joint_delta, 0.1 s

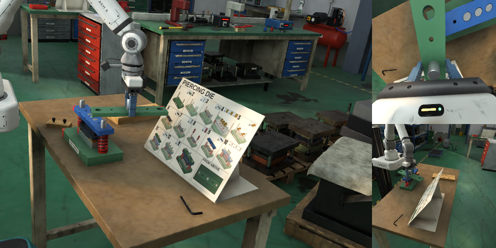R joints 33 29 107 0 44 -25, 490 -283 196, 0 0 -100, 15 99 0, 56. Torso joints 608. Base. Camera 40 -1428 652, 47 80 -37, 88 -46 11

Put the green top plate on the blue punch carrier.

R490473539500489340490 B500500500
